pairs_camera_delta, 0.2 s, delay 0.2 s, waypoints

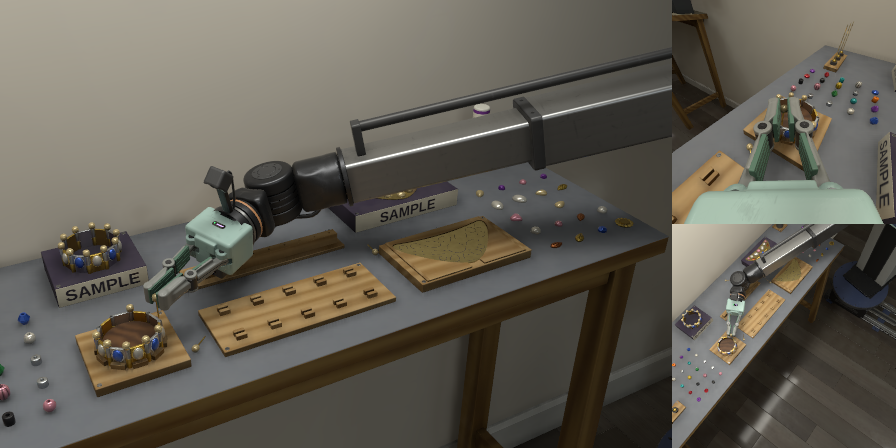R -205 80 892, -52 53 -66, -85 -37 37, 8. Base. Camera 1447, 0 -87 -50

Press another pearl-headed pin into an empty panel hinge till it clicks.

position x=+0 y=+11 z=+6 rotation rx=+0.3 ry=-0.4 rz=+0.0 grip=-8 | base forward=+0 left=+0 turn_left=+0.0
